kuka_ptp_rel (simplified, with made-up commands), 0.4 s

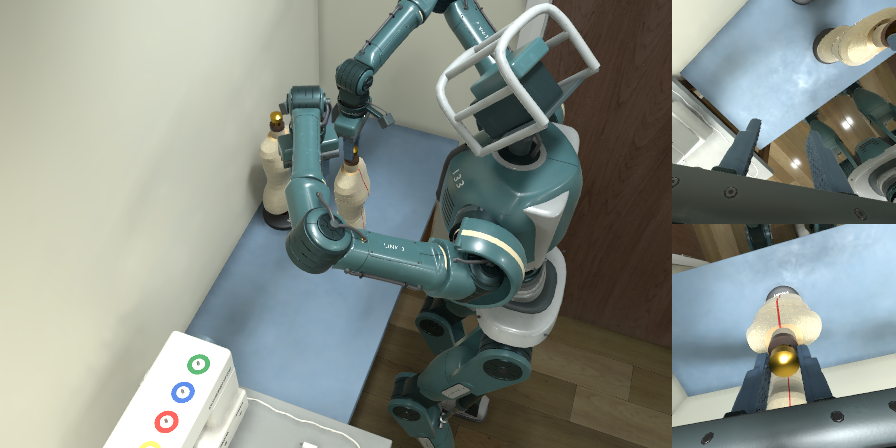R joints 125 31 -113 113 116 -76 74, 387 -100 362, 1 0 -100, 3 100 0, 29. L joints 123 29 -100 99 -60 92 15, 412 92 446, -1 0 -100, -80 -60 1, 49. Torso joints 427. Base. Camera 14 1032 1567, 21 -59 -78, -94 -34 0

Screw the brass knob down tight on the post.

R: PTP_REL {A1 5.00, A2 -2.03, A3 -5.91, A4 0.07, A5 3.99, A6 4.20, A7 43.42}
R: GRIP(25.2)
L: PTP_REL {A1 0.04, A2 -0.07, A3 0.02, A4 0.03, A5 0.02, A6 0.01, A7 0.09}
